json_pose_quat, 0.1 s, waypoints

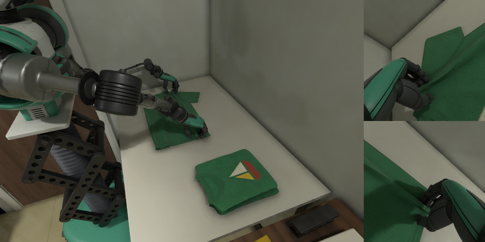R 530 -137 796, 0 1 -100, 100 0 0, 28, tips 15 25 124, 21 68 125, 4 68 125, -12 66 121, -28 67 109. L 538 278 796, 0 -1 -100, -100 -1 0, 26, tips 15 -26 124, 21 -67 126, 4 -68 125, -12 -65 122, -28 -67 109. Base. Camera 305 -790 1419, 20 76 -62, 95 -31 -8
{"right": {"position": [0.530, -0.137, 0.796], "rotation": [0.002, -0.706, -0.708, -0.004], "gripper": 0.028, "thumb": [0.015, 0.025, 0.124], "index": [0.021, 0.068, 0.125], "middle": [0.004, 0.068, 0.125], "ring": [-0.012, 0.066, 0.121], "little": [-0.028, 0.067, 0.109]}, "left": {"position": [0.538, 0.278, 0.796], "rotation": [0.002, 0.710, -0.704, 0.004], "gripper": 0.026, "thumb": [0.015, -0.026, 0.124], "index": [0.021, -0.067, 0.126], "middle": [0.004, -0.068, 0.125], "ring": [-0.012, -0.065, 0.122], "little": [-0.028, -0.067, 0.109]}, "base": [0.000, 0.000, 0.000]}

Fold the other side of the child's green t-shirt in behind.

{"right": {"position": [0.523, -0.138, 0.794], "rotation": [0.004, -0.707, -0.708, -0.001], "gripper": 0.019, "thumb": [0.015, 0.029, 0.124], "index": [0.021, 0.063, 0.125], "middle": [0.004, 0.064, 0.125], "ring": [-0.012, 0.059, 0.121], "little": [-0.028, 0.061, 0.109]}, "left": {"position": [0.533, 0.279, 0.794], "rotation": [0.000, 0.710, -0.704, -0.002], "gripper": 0.015, "thumb": [0.015, -0.031, 0.124], "index": [0.021, -0.058, 0.126], "middle": [0.004, -0.061, 0.125], "ring": [-0.012, -0.058, 0.122], "little": [-0.028, -0.061, 0.109]}}
